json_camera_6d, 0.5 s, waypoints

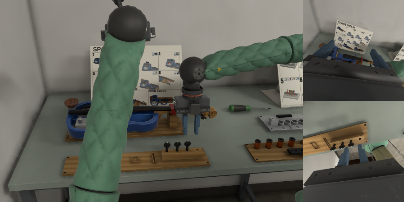R 133 101 949, 1 94 33, 99 -5 11, 27. L -66 -186 807, -7 -13 99, 99 -9 6, 110. Base. Camera 1503, 1 -88 -47
{"right": {"position": [0.133, 0.101, 0.949], "rotation": [-0.118, -0.329, 0.937, 0.993, -0.048, 0.108], "gripper": 0.027}, "left": {"position": [-0.066, -0.186, 0.807], "rotation": [-0.080, -0.988, -0.133, 0.994, -0.089, 0.059], "gripper": 0.110}, "base": [0.000, 0.000, 0.000]}

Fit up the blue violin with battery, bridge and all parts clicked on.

{"right": {"position": [0.124, 0.105, 0.961], "rotation": [-0.115, -0.153, 0.981, 0.993, -0.047, 0.109], "gripper": 0.027}, "left": {"position": [-0.066, -0.186, 0.806], "rotation": [-0.080, -0.988, -0.133, 0.994, -0.088, 0.059], "gripper": 0.110}, "base": [0.000, 0.000, 0.000]}
